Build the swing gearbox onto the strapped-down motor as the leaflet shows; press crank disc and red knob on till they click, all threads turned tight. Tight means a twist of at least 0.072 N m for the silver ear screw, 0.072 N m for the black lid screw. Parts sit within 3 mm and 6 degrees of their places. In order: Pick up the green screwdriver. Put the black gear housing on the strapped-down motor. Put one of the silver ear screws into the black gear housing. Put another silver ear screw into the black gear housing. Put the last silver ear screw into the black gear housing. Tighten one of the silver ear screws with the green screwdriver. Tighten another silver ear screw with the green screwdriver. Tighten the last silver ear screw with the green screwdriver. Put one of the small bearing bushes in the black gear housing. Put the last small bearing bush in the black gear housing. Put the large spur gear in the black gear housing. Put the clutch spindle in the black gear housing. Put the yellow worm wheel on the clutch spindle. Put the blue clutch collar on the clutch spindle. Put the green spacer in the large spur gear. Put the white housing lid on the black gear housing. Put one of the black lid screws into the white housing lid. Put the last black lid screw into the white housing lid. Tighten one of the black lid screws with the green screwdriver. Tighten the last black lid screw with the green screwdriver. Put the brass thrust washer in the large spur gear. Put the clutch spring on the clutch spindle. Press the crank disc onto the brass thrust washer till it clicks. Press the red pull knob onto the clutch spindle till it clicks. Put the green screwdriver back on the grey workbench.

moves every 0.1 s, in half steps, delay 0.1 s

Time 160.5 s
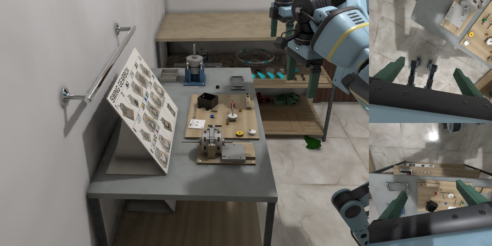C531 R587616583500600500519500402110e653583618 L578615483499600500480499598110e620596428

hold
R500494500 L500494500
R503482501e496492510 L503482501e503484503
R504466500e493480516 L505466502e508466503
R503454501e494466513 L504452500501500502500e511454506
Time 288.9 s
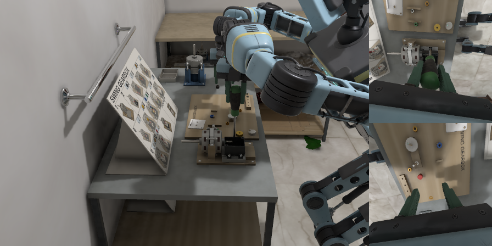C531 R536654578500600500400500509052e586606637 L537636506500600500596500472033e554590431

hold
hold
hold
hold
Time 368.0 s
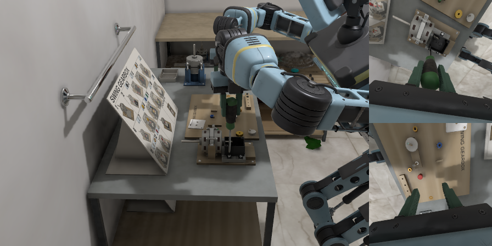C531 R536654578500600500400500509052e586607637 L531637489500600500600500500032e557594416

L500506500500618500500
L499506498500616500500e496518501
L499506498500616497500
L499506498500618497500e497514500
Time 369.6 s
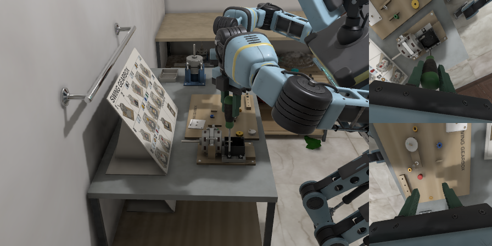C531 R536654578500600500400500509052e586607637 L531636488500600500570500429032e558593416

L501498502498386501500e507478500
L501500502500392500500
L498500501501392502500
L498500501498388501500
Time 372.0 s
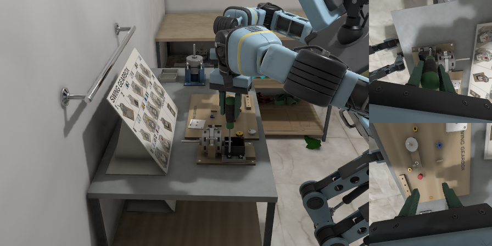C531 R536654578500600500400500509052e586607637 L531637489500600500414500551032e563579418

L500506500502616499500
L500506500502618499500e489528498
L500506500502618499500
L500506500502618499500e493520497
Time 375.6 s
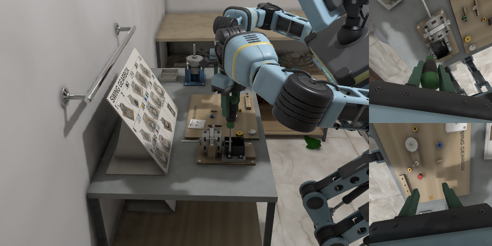C531 R536654578500600500400500509052e586607637 L531636489501600500564499577032e558592416

L498498501498384501500e508476501
L500500500500386500500
L500498500500384500500
L499500498498384501500e510476500
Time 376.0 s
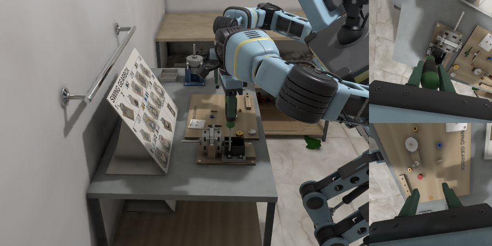C531 R536654578500600500400500509052e586607637 L531636489500600500483500599032e560587417

L499500498498384501500
L500500500498384501500
L500500500500388500500e511474505
L500498500500424500500
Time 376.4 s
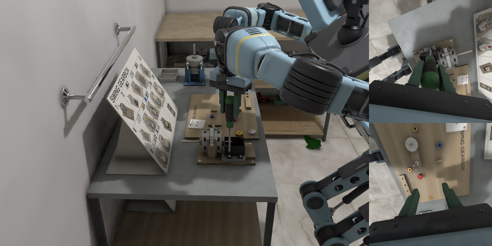C531 R536654578500600500400500509052e586607637 L531636489500600500420500559032e561583417

L502498499500468500500
hold
hold
L497506500
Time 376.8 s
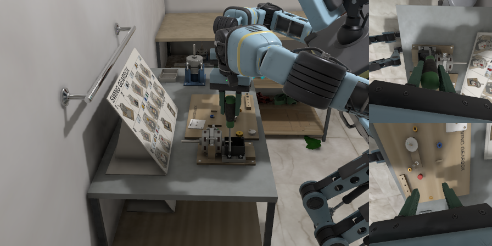C531 R536654578500600500400500509052e586607637 L531636488500600500404500529032e563580418

L497514500
hold
L500506500498500501500
hold
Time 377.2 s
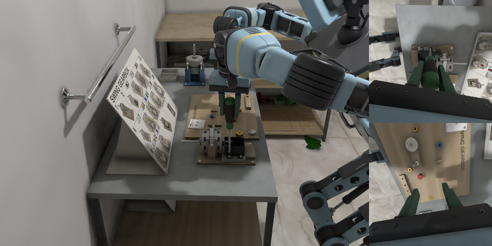C531 R536654578500600500400500509052e586607637 L531637488501600500404500529032e562581417

hold
hold
L500506500500524500500
L500506500500550500500
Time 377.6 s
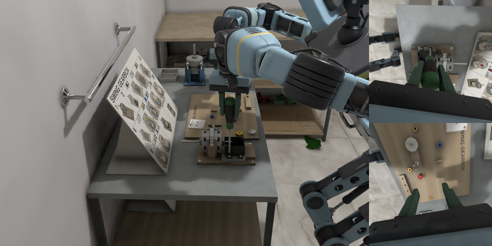C531 R536654578500600500400500509052e586607637 L531637488500600500405500530032e562581418

L500506500500580500500
L500506500500602500500e492520496
L500506500502610499500
L500506500502614499500
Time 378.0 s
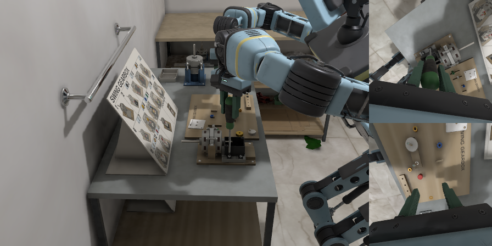C531 R536654578500600500400500509052e586607637 L531637489500600500441500581032e561584417

L500506500502614499500e492522499
L500506500502614499500
L500506500500612500500
L500506500500612500500e494518499
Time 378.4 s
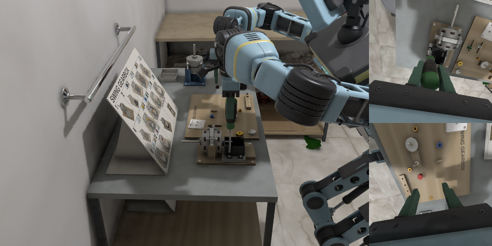C531 R536654578500600500400500509052e586607637 L531637489500600500511500599032e559589417

L500506500502614499500
L502506499502610499500
L502506499500590500500e496514498
L500506500500570500500
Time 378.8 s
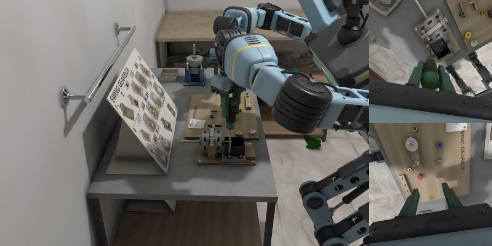C531 R536654578500600500400500509052e586607637 L531637489500600500580500560032e558593417

L500506500500560500500
L499506498500558500500
L499506498502556499500
L499506498500556500500e499506498
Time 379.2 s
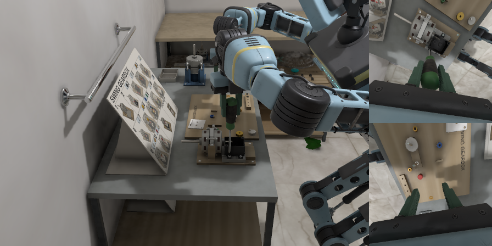C531 R536654578500600500400500509052e586607637 L531637489500600500599500517032e557595417

L499506498500558500500
L499506498500558500500
L499506498500556500500
L500506497500556500500
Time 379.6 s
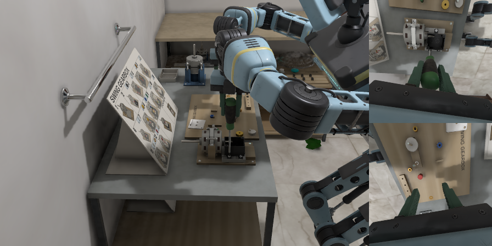C531 R536654578500600500400500509052e586607637 L531637489500600500597500475032e557596417

L499506498500558500500e499508498
L499506498500558500500
L499506498500558500500
L500500500500492500500
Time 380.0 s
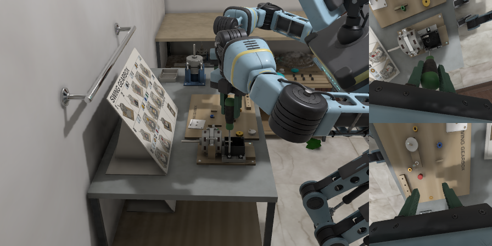C531 R536654578500600500400500509052e586607637 L531637489500600500576500435032e556598417

hold
L500500500500484500500
hold
hold
L500502500500520500500
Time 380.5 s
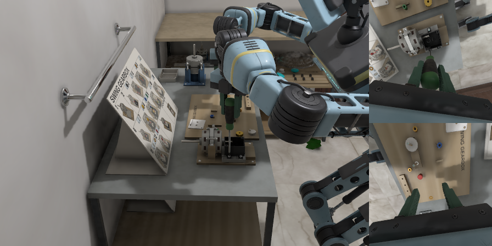C531 R536654578500600500400500509052e586607637 L531637489500600500582500442032e556599417

L502504499500536500500e500500500
L502504499500526500500
hold
hold
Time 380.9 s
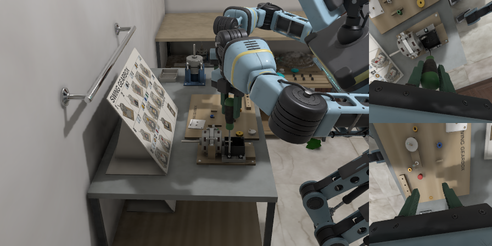C531 R536654578500600500400500509052e586607637 L531637489500600500571500430032e556598416

L500484500
L500466497497494500500
L504446485498456501500
L508452470498414501500e518464480
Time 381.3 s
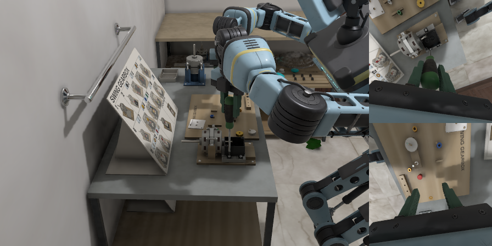C531 R536654578500600500400500509052e586607637 L531634488500600500572500431032e556597417

L508464453500394500500e527468459
R502502499500502500468 L510476442500390500500e532474451
R510502493500518500500 L512486433500390500500e536482443
R520500486500534500500 L514494426500390500500
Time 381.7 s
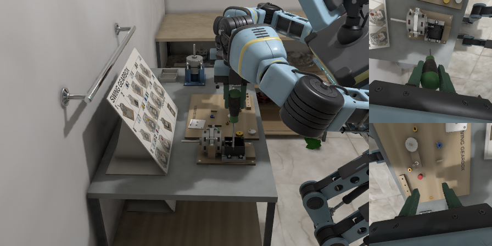C531 R536654578500600500400500509051e586607637 L533627481500600500599500485032e562591409

R528500481500550500500 L515498421500390500500
R534500476500562500500 L513500420497390500500e545498439
R538500474500568500500 L514500422497388500500e549494444
R536502475500568500500 L514498422499388498500e551498444
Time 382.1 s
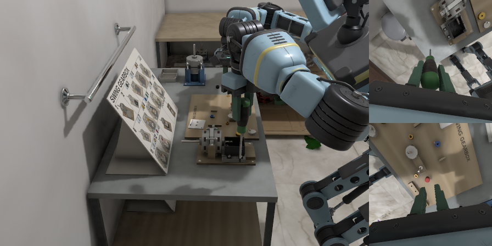C531 R542654574500600500410500543020e586606637 L536625462500600500572500570032e571589396

R530506477500566500500 L514498422500390500500e551504447
R525512480500560500500 L513498420498390501500e553504451
R520526486499538498500 L514498422497390500500e551508454
R516540491499516498500 L513498425499390498500e551512457
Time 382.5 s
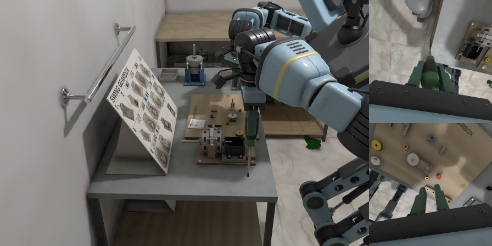C531 R549655569500600500440500580020e586606637 L539625445500600500496500600032e582590384

R508552494500506500500 L513500428498390501500e550510463
R502556499 L513500432498390501500e546512468
R500550500 L511498446498392501500e532518475
R500544500 L506498459498398501500e520518483
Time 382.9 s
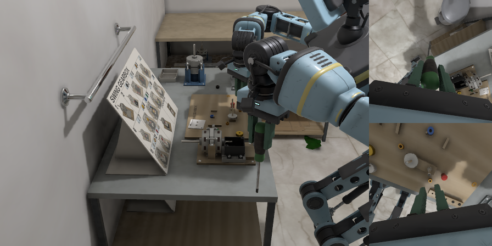C531 R551666567500600500447500585020e585610637 L541625429500600500424500565032e593592375

R500526500 L502500479499436498500
L500500493
L500498500500498500500
R500500500
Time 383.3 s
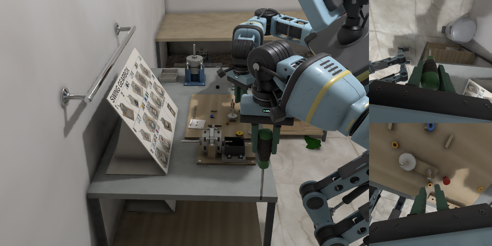C531 R551672568500600500447500585020e585612637 L542625424500600500402500522032e595595373

R500504500
R500516500
R500528500
R502532499
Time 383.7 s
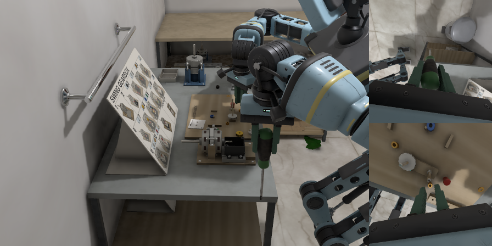C531 R551673568500600500447500585020e585613637 L542625424500600500402500522032e596595373

R502528499
R500516500
hold
hold
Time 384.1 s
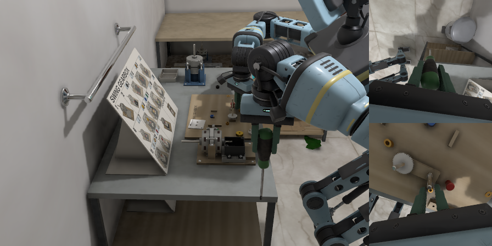C531 R551679567500600500447500585020e585616637 L542625424500600500402500522032e596595373

R501500502500500500480
hold
hold
hold
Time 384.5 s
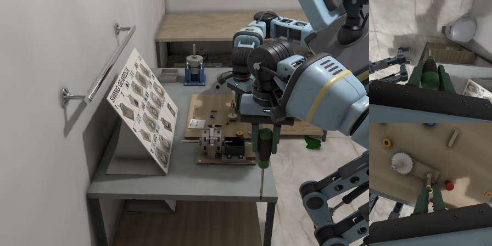C531 R551679568500600500447500585011e585616637 L542625424500600500402500522032e596595373

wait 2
R499472498
R499442498e500466497
R500416497
R498406490502498499500
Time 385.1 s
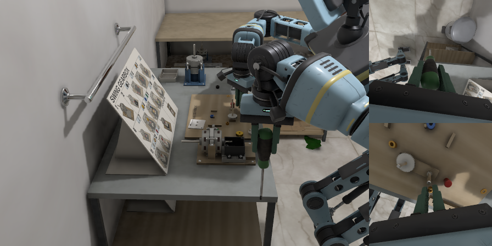C531 R551673567500600500447500585011e585612637 L542625424500600500402500522032e596594373

R490430458503484498500
R480458423505470497500
R477482401507464495500e417478409 L499500498
R475494395507462495500e420482400
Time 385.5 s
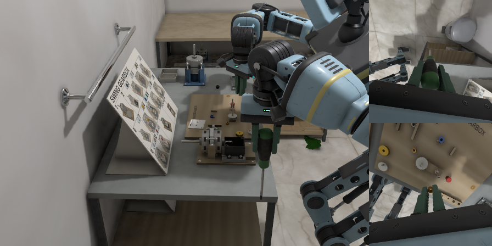C531 R549658561501600502440499580011e577605629 L542625424500600500402500522032e596594373

R477500397505462497500e434486395
R475498398505462497500
R475498398505462497500
R475498395505464497500
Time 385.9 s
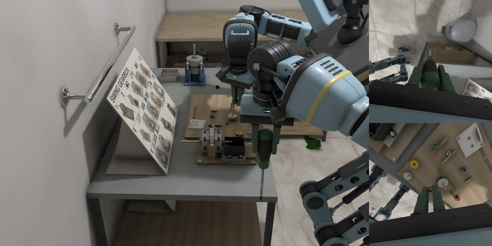C531 R543657536503600508418498557011e562602607 L542625424500600500402500522032e596595373

R475500398506464498500
R474500396506462498500
R474498396505462497500
R476502400505464497500
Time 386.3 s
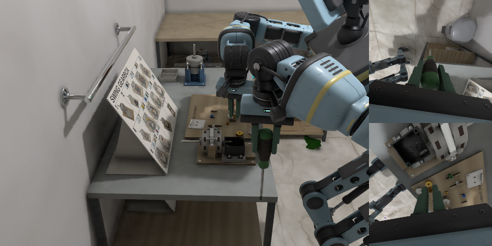C531 R538656517503599513407499536011e555602582 L542625424500600500402500522032e596595373

R480524419504472499500
R485546444503480500500
R492556474500488500500
R496552498
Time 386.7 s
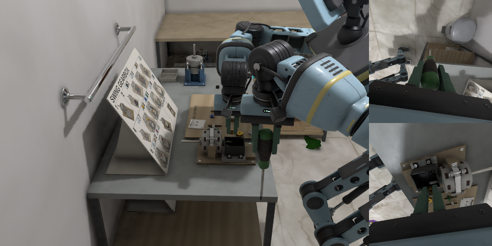C531 R534661496502598518401500511011e554605561 L542625424500600500402500522032e596595373

R497548507
R497540510
R499524506
hold
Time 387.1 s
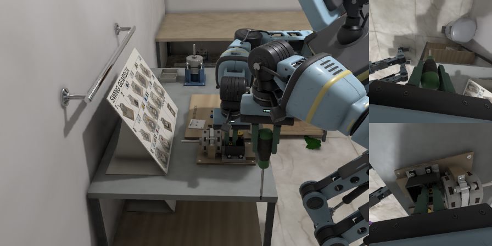C531 R533672496502598517400500509011e553611561 L542625424500600500402500522032e596595373

hold
hold
R498502501
R498506501
R500506500
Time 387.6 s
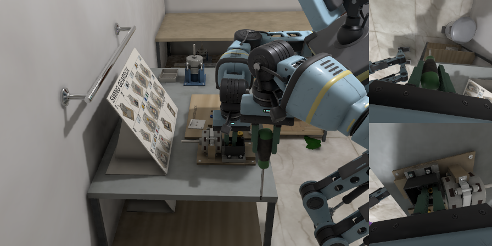C531 R533672496502598517400500509011e553611561 L542625424500600500402500522032e596595373

R500506500
R499504498
R500504497
R499502496
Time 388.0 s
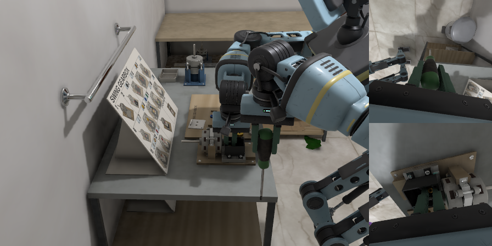C531 R533674496502598517400500509011e553612561 L542625424500600500402500522032e596595373

R499504496
hold
R499504496
R499506496494500499500
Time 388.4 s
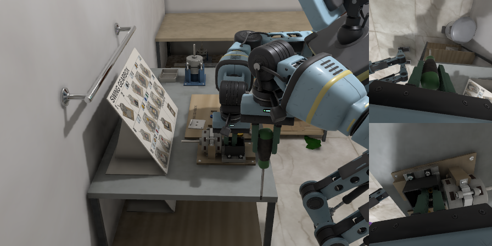C531 R533674496502598518400500509011e553612560 L542625424500600500402500522032e596595373

R500506497486500500500
R500504500478500503500e496502547
R500506503475500503500
R500504503481500501500
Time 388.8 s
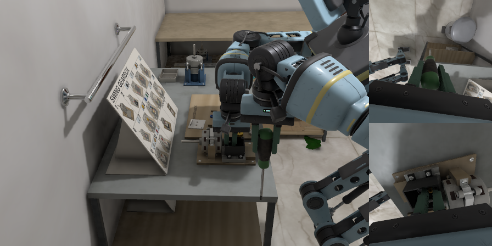C531 R533674496501600509400500509011e553613565 L542625424500600500402500522032e596595373

hold
hold
hold
R500502500500500500510
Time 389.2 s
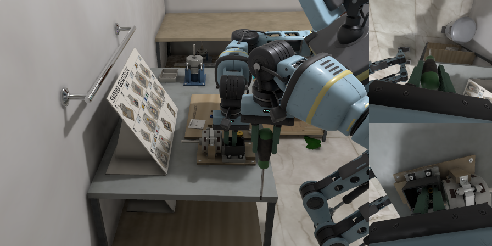C531 R533675496500600500400500509011e553614570 L542625424500600500402500522032e596595373

R500502500500500500504
hold
hold
R498488501
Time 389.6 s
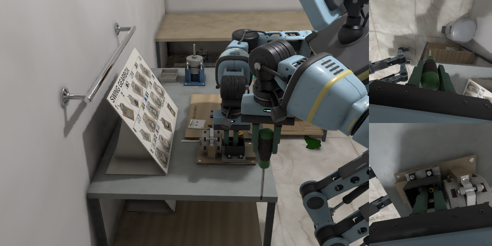C531 R533675496500600500400500509014e553614570 L542625424500600500402500522032e596595373

R501466502
R502436506500500500506
R502412513
R499422540500504503500
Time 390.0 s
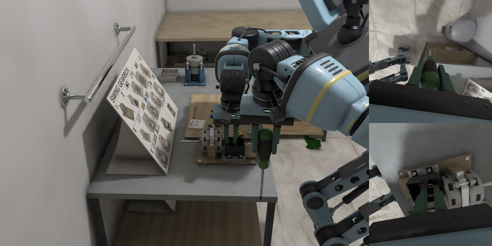C531 R534668496501600500400501509019e553610571 L542625424500600500402500522032e596595373

R502458577500506500500
R503492603500508500500
R505502609500508500500
R506504610500508500500e527498605
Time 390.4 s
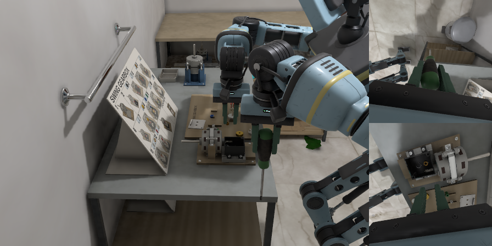C531 R534657511500600500401500513020e555605585 L542625424500600500402500522032e596595373

R506504606500508497500
R505506601500510497500
R504514593502508499500
R503528567500506500500
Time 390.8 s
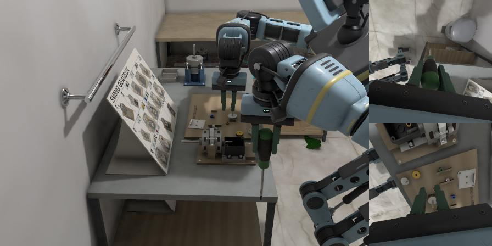C531 R535658534500600500402500520020e561606607 L542625424500600500402500522032e596595373

R501546536
R499552513
R500550503
R500536500
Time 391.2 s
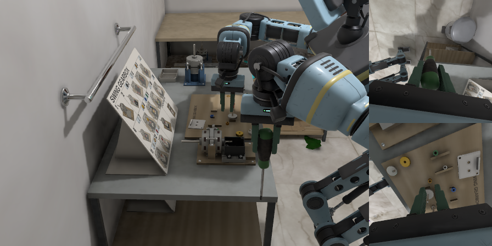C531 R535667543500600500402500522020e565611615 L542625424500600500402500522032e596595373

R500518500
hold
hold
R502514499
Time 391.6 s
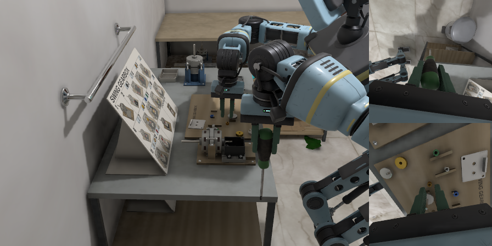C531 R535672544500600500402500522020e565614615 L542625424500600500402500522032e596595373

R503530498e498506497
R502534496
R500526497
R500516500
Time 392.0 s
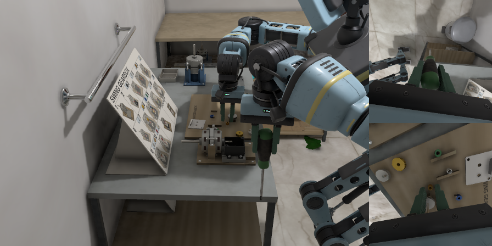C531 R536677543500600500402500522020e565615615 L542625424500600500402500522032e596595373

hold
hold
R500500500500500500480
hold
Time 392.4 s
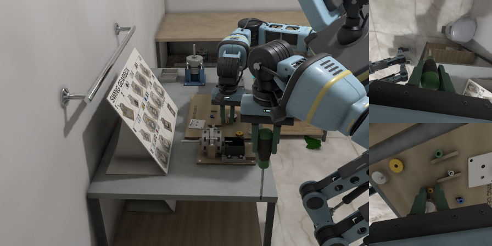C531 R536679543500600500402500522020e565616615 L542625424500600500402500522032e596595373

hold
hold
hold
hold
R500472500
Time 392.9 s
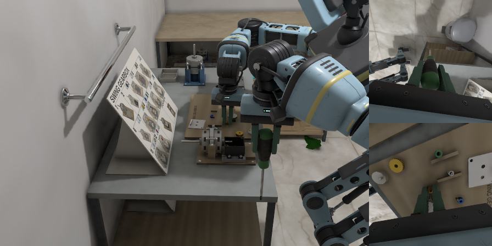C531 R536679543500600500402500522011e565616615 L542625424500600500402500522032e596595373

R500442500
R500416497
R501410492503498500500
R501428460506496498500
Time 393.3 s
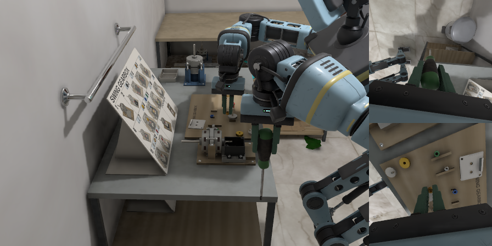C531 R536668543500600499402500522011e565611615 L542625424500600500402500522032e596595373

R504456426508494497500
R504480404510492498500e459476399
R504492397512492499500e462478387
R505498396510492500500e470486384
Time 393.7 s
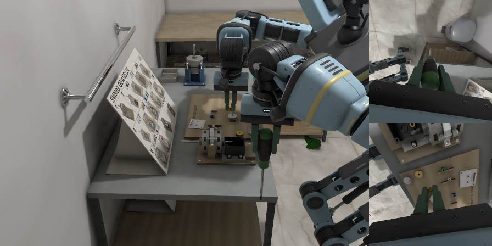C531 R536657529502600505402501518011e559604600 L542625424500600500402500522032e596595373

R507500398510492500500e480490387
R505498396509492499500
R505502399509492499500
R504524422507494500500
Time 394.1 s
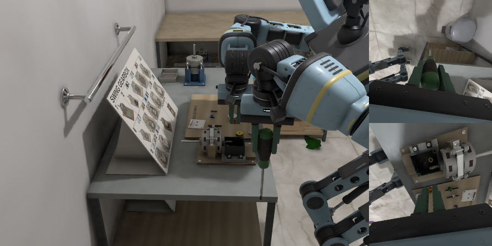C531 R538656504502599514401501511011e554602575 L542625424500600500402500522032e596595373

R504546446506496501500
R501556477
R502552499
R501548509
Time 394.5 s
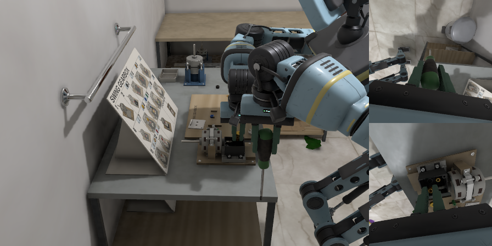C531 R538666494502598518400500509011e554606560 L542625424500600500402500522032e596595373

R500540507
R501524504
hold
hold
